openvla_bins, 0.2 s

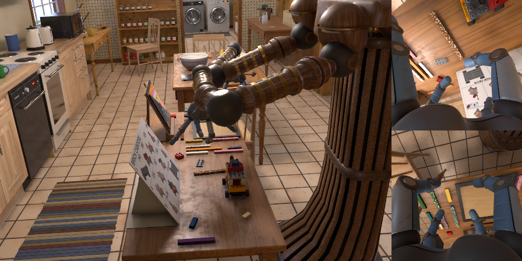R 227 -186 2182, 5 92 38, -80 27 -54, 109, tips 0 -64 179, 63 0 179, 0 65 179, -65 0 179. L 37 38 1607, 5 92 39, 36 35 -86, 50, tips 0 36 166, 144 0 159, 0 -34 164, -146 0 158. Base. Camera 1598, -4 -92 -39

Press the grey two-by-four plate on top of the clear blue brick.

134 130 148 127 128 128 142 128 128 128 128 128 128 128 128 128 128 128 128 125 126 146 129 144 135 66 128 128 128 128 128 128 128 128 128 128 128 128 128 128 128
